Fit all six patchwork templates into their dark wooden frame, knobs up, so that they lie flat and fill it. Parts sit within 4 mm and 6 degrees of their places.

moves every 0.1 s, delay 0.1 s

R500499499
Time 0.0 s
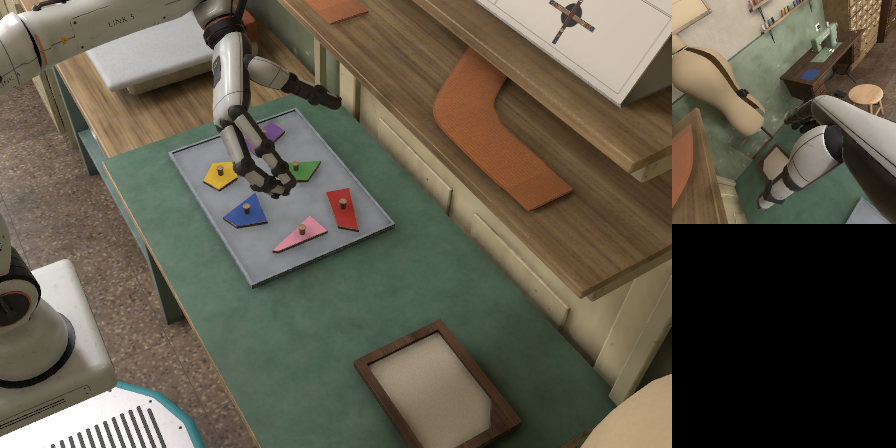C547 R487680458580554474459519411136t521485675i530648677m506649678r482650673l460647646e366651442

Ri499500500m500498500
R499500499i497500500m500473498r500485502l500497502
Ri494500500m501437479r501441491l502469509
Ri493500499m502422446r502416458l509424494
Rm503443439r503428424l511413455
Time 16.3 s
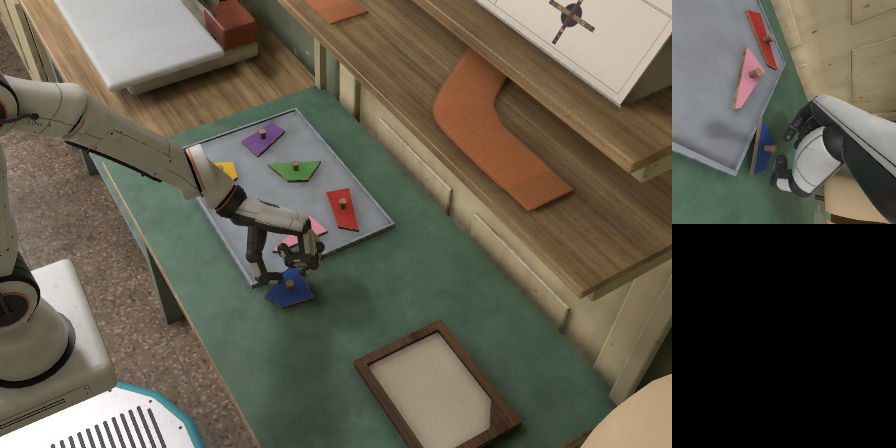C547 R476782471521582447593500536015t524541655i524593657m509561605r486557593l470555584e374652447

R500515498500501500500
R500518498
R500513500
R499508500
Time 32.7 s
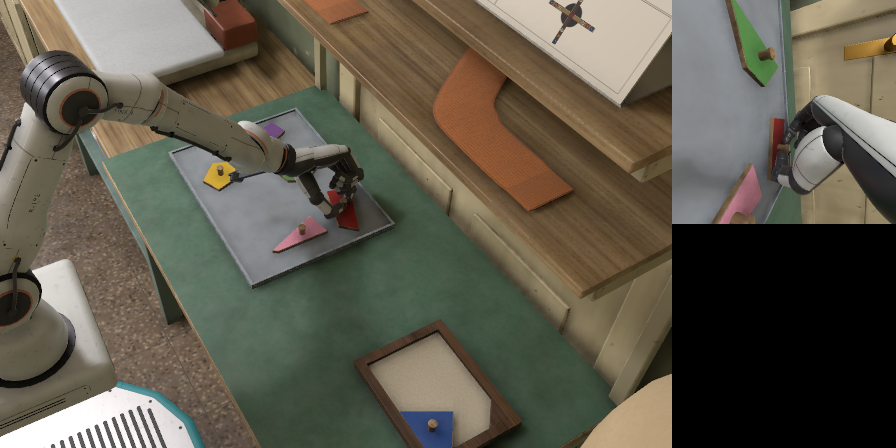C547 R504788528558574467549500587002t524547655i526581657m509562605r486557593l470555584e396667469

Rt500500499i500499499m500500499r499500499l501500499
Rm500500498r499500498l501500498
Rm500500497r500501497
hold
Rl500500499
Rm500500499
R499498499
R500490498
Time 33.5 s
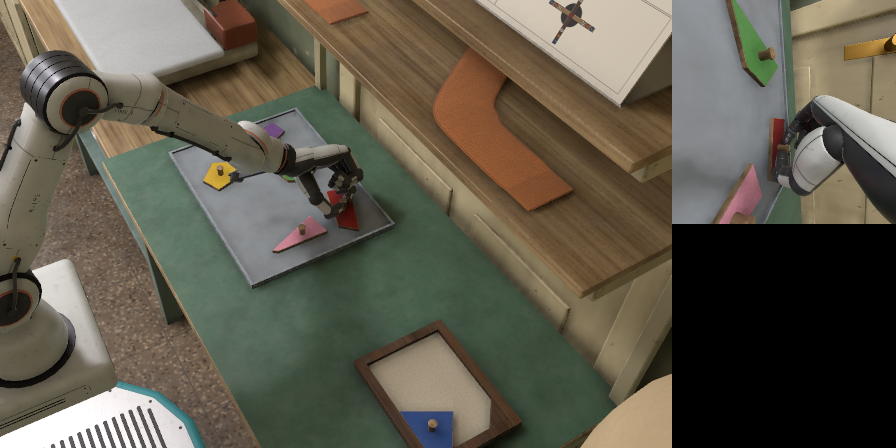C547 R504788528558574467549500587003t524547654i526580657m509562602r486558590l470556582e396667469

R501481496
R502473489
R504471479500499500500
R507476466500498500500
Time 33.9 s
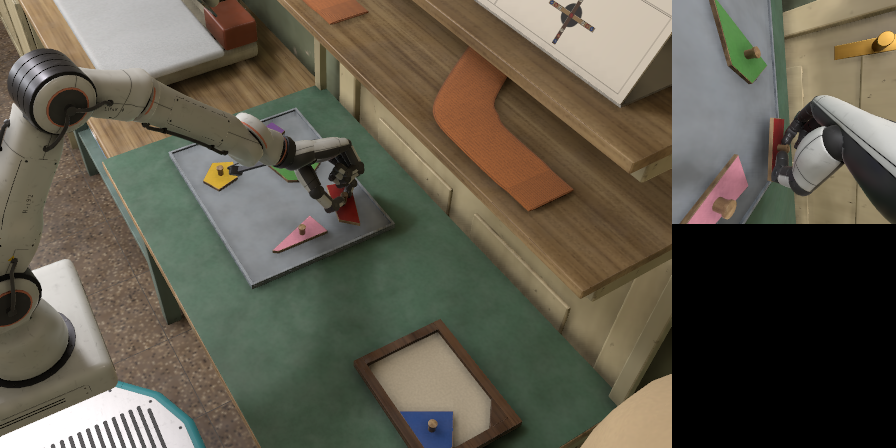C547 R505780525559574467548500587003t524547654i526580657m509562601r486558590l470556582e393664466

R509485458500498500500
R509493461500498500500
R507497468500498500500
R505500471
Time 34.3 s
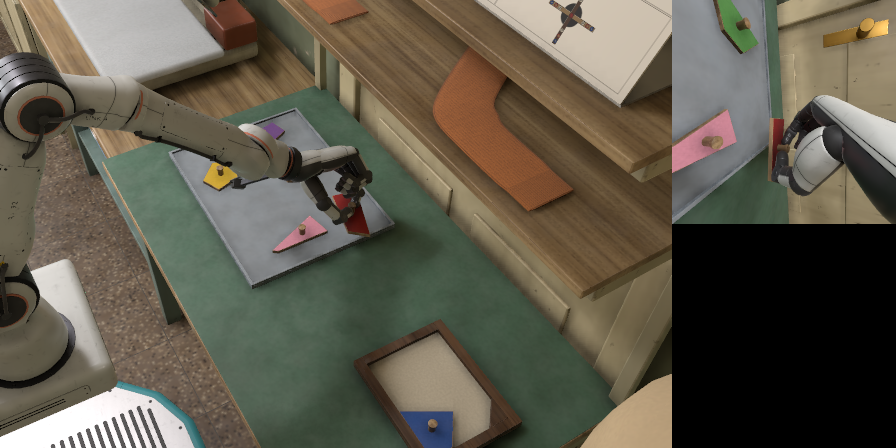C547 R509774510560574470545500589003t524547654i526580657m509562601r486558590l470556582e390659456

R505500471500499500500
R505501472500499501500
R505500473500499501500
R505499475499499500500
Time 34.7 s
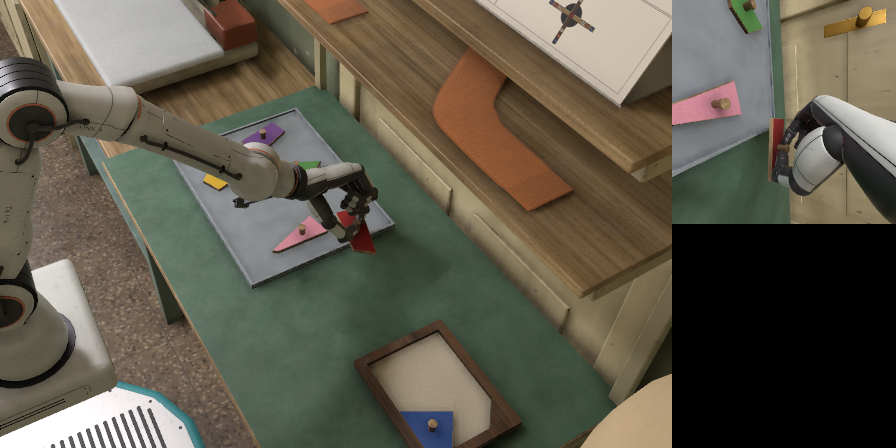C547 R511774498560574471543500590003t524547654i526580657m509562601r486558590l470556582e390658451

R505499474499499500500
R506499473500499500500
R506499473500498500500
R506499472500498500500
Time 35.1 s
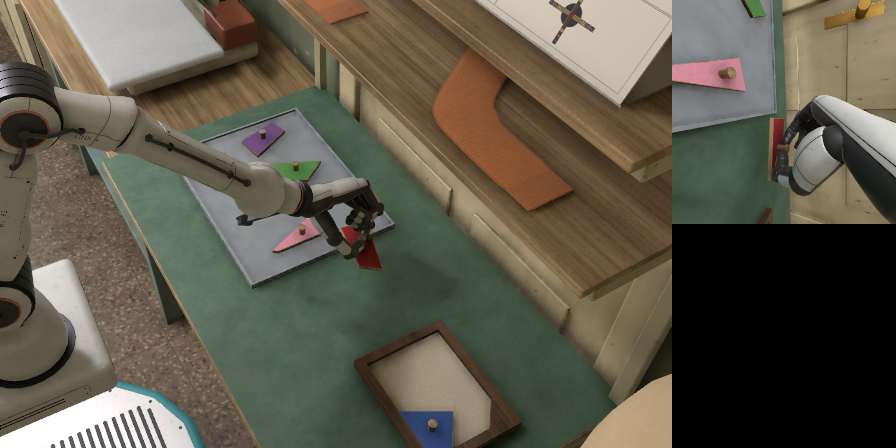C547 R514774488561574472541500591003t524547654i526580657m509562601r486558590l470556582e390657447

R506499469500498500500
R508498463500498500500
R509499458500498500500
R509499454500498500500
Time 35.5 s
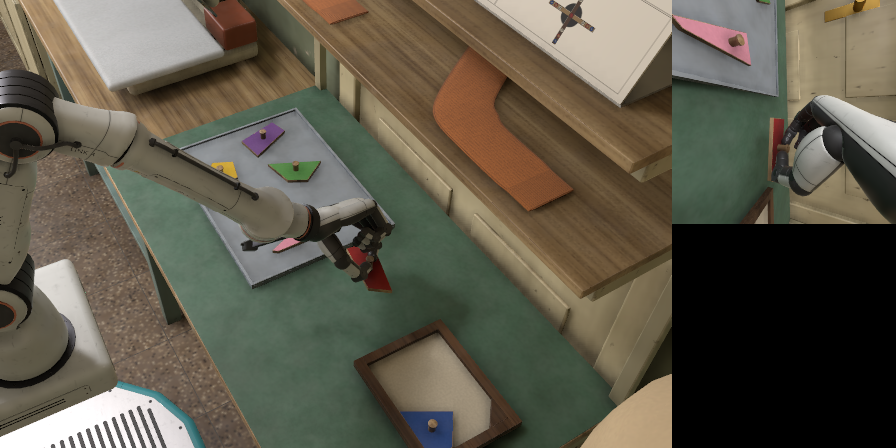C547 R517774473562574475537500593003t524547654i526580657m509562601r486558590l470556582e390657442

R510500450500497500500
R511499449500497500500
R511500450500497501500
R510499451499497501500
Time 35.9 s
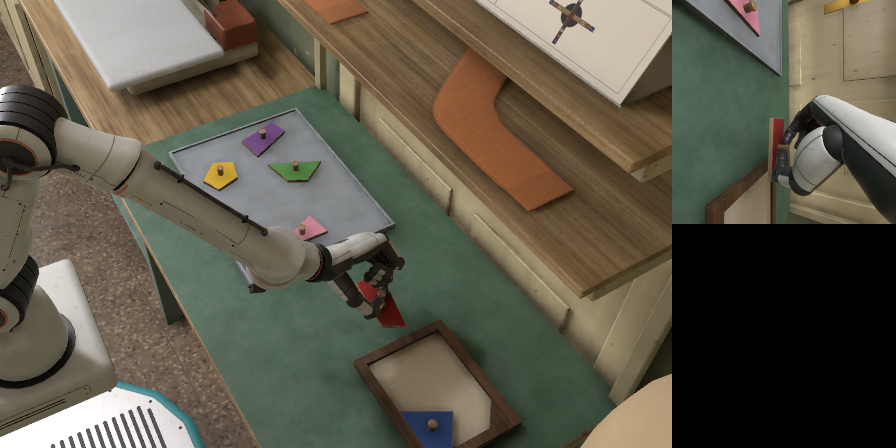C547 R522774452564574479533499595003t524547654i526580657m509562601r486558590l470556582e393658435

R511499450499497500500
R511502451500498500500
R510505454500498500500
R508512461500498500500
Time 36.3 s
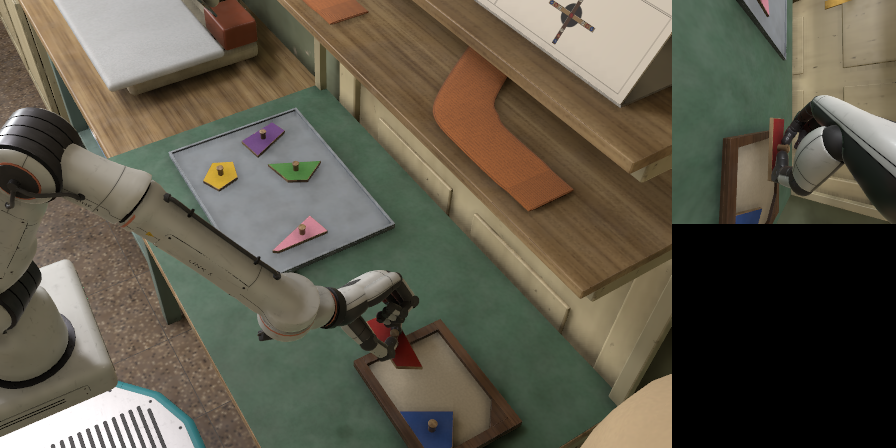C547 R527775428564575482527500596003t524547654i526580657m509562601r486558590l470556582e400662425

R506517470
R503518483499499500500
R501513493
R499507499
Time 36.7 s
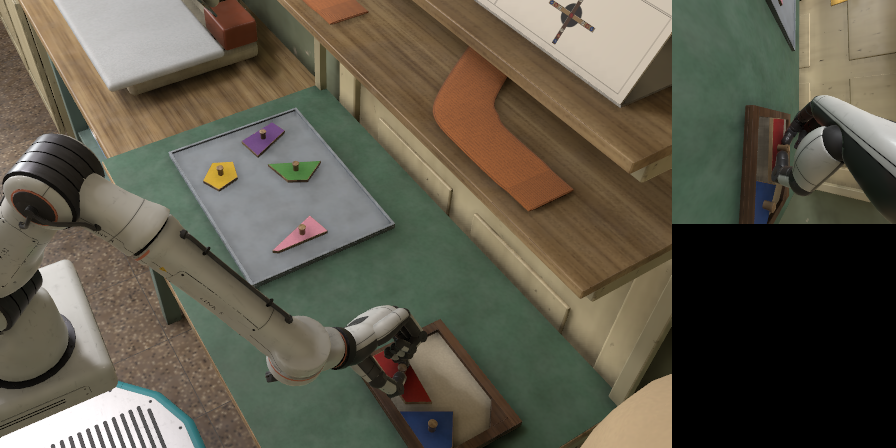C547 R529782420564575484525500597003t524547654i526580657m509562601r486558590l470556582e406666421

hold
hold
hold
hold
hold
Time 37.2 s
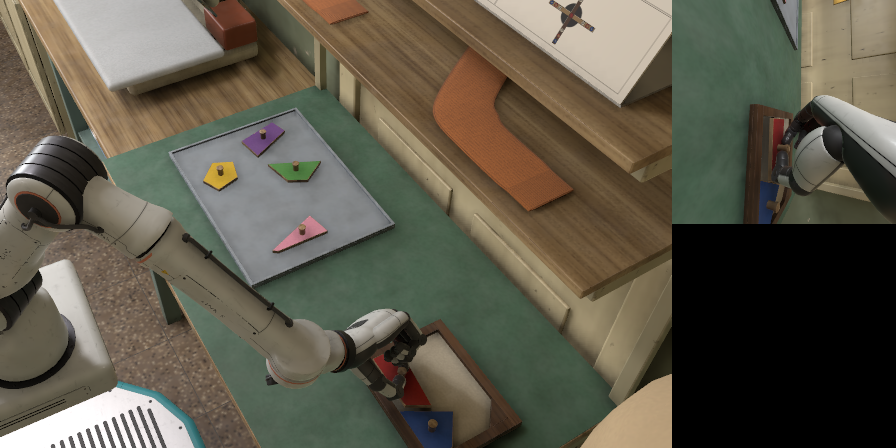C547 R529784420564575483525500597003t524547654i526580657m509562601r486558590l470556582e407666420

hold
R499499501
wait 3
R498500500
R498501500
R499502500500501499500
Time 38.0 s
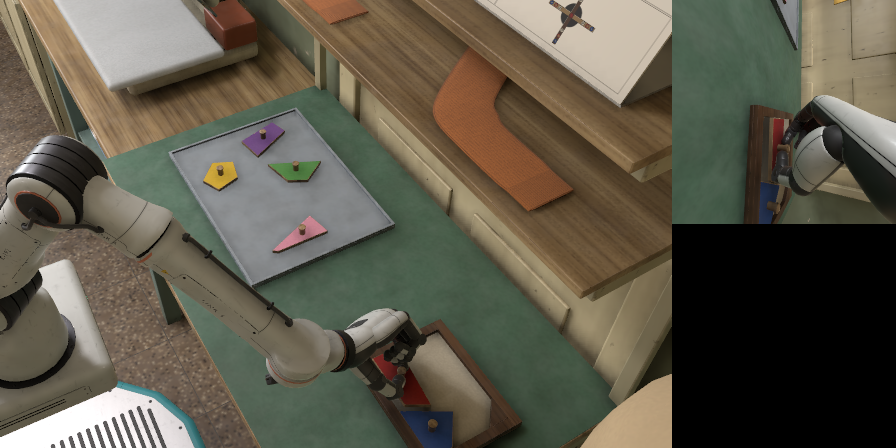C547 R529784420564575483525500597003t524547654i526580657m509562601r486558590l470556582e407666420

R499503500
R499504501
R498504500
R496504500
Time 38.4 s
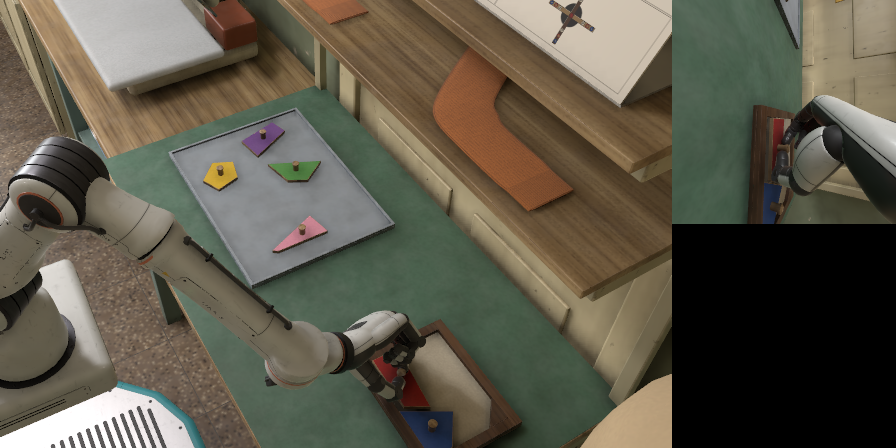C547 R529786420565574482526500596003t524547654i526580657m509562601r486558590l470556582e407667420

R493503499
R493502499
R493500499
R495500500
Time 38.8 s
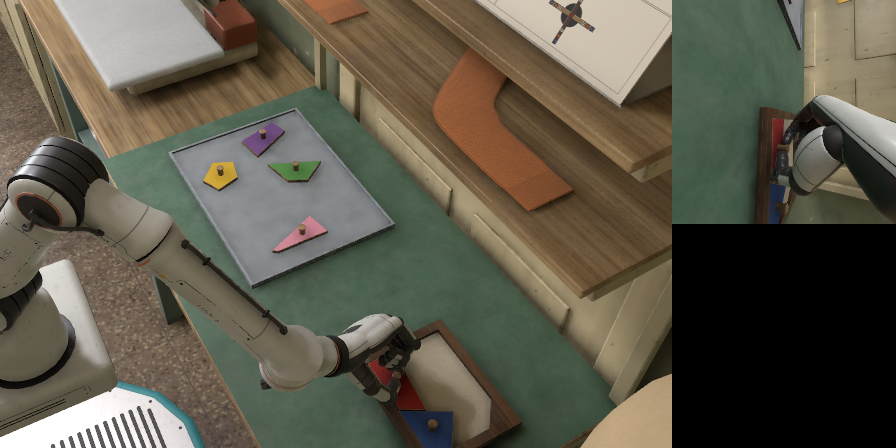C547 R527787420565574482526500596003t524547654i526580657m509562601r486558590l470556582e407667420

hold
Rt501502500i500499500
hold
Rt500501500
R499499500
Rt500499500i500501500
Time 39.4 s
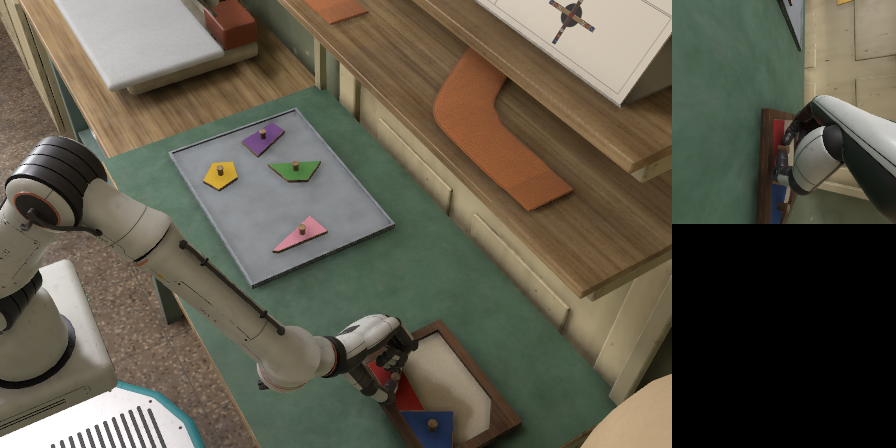C547 R526787419565574482526500596004t525546655i526581657m509562601r486558590l470556582e407666420

Rt500498500i500502500
Rt500497500i500503500
Rt500497500i500503500
Rt500494500i499508500m500500501r500500501
Rt500494500i498512500m500500502r500500502l500500502
Rt499497500i498509500m500500503
Ri499504500m500500503r500499502
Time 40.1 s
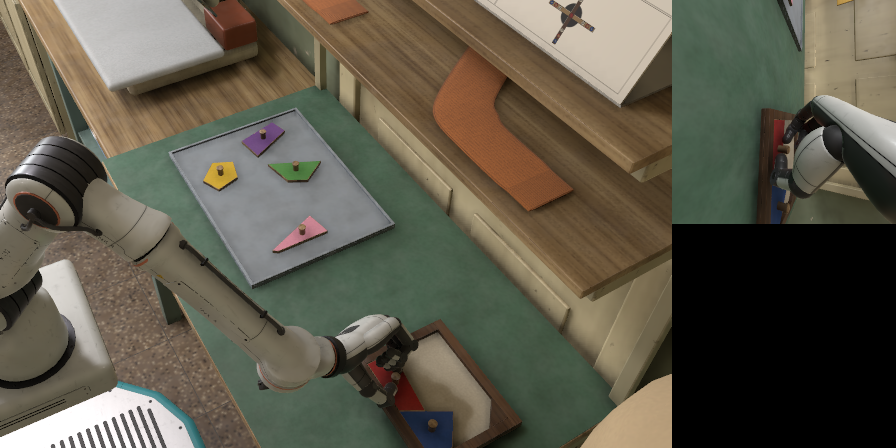C547 R526787419565574482526500596013t525541655i525589657m509562602r486558591l470556582e407666420

Rt500501500l501500501
Ri500499500
hold
hold
R499489501r499500501
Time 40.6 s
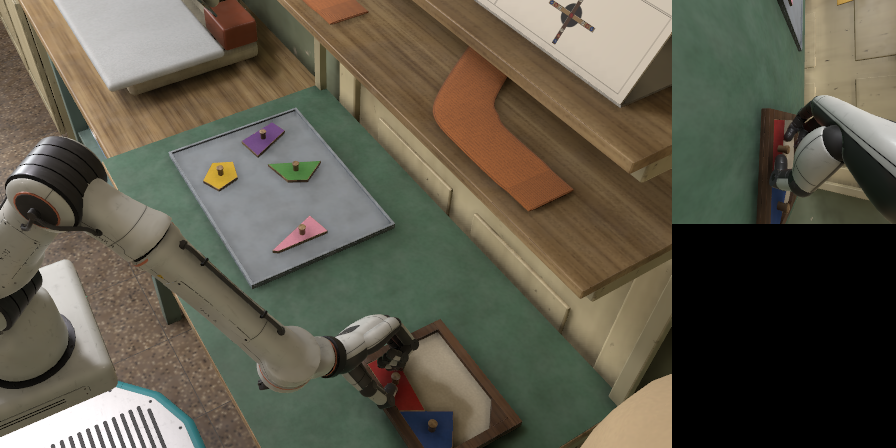C547 R526787419565574482526500596015t524541655i524593657m509561605r486557593l470555584e407666420

R497479504
R494473513500499500500
R490473524
R485479536500499500500
